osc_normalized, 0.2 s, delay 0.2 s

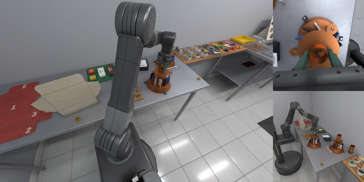R 376 -482 161, 0 0 -100, -100 5 0, 52. Base. Head -26 49. Camera -99 -36 636, 58 -28 -76, -43 -90 0

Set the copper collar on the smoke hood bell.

[-0.001, -0.004, -0.046, 0.000, 0.000, 0.000, 0.16, 0.000, 0.000, 0.000, 0.000, 0.000]
